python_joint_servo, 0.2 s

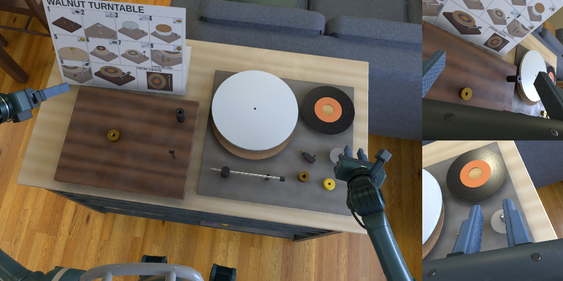R joints 35 80 -30 113 -126 58 41, 532 -430 178, 76 -8 -64, -11 -99 -1, 26. L joints 52 66 -18 95 -90 76 31, 545 379 293, 67 -42 -61, 0 -82 57, 110. Torso joints 415. Base. Camera 195 -79 1137, 31 4 -95, 14 -99 0
right.servo_j([0.617, 1.393, -0.518, 1.964, -2.194, 1.009, 0.716])
right.gripper.move(0.026)
left.servo_j([0.911, 1.150, -0.311, 1.653, -1.571, 1.333, 0.541])
left.gripper.move(0.110)
torso.move(0.415)
base.move(0.000, 0.000, 0.000)

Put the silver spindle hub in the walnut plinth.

right.servo_j([0.647, 1.394, -0.536, 1.961, -2.183, 1.018, 0.711])
left.servo_j([0.933, 1.150, -0.323, 1.651, -1.569, 1.339, 0.547])
torso.move(0.388)
